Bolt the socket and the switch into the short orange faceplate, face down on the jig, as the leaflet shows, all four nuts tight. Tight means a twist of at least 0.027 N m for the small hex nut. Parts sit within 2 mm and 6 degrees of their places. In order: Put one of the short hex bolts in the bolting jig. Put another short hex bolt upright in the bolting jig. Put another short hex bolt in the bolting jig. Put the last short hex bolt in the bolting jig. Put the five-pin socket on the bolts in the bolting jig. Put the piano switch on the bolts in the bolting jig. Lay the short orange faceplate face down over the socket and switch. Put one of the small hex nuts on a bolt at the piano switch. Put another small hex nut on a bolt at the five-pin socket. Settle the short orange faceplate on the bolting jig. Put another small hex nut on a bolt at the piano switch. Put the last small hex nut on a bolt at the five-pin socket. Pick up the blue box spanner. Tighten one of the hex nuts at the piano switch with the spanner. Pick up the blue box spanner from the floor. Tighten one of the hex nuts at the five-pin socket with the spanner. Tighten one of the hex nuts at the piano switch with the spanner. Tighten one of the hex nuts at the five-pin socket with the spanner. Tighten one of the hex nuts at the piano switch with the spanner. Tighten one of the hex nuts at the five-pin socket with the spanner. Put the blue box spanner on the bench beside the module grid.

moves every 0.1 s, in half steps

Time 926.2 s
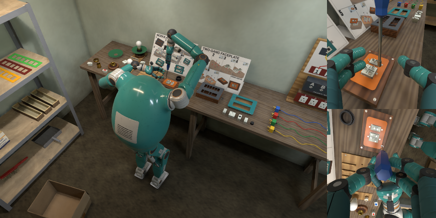C548 R509772624489599499473496404012t500486645i512519646m488511645e563732571 L495802626593535491490500401050t500535645i512467647m488467646e377812607

R482504516490574513500e494500503 L443436528
R482504516489576514500 L441434530
R482506516488576513500 L443436531499500499500
R482506516485574513500 L446436528
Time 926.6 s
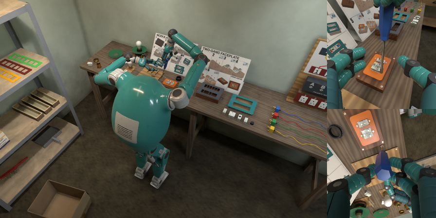C548 R504773628479598499427484434012t500486645i512519646m488511645e562733572 L482788632593535491490500400050t500535645i512467647m488467646e369803608

R481506517483574515500 L454438528
R481506517483574515500e497502503 L467444526499500501500
R481508515479574513500e496498502 L493468516
R482506516479572513500m500495499 L513494504
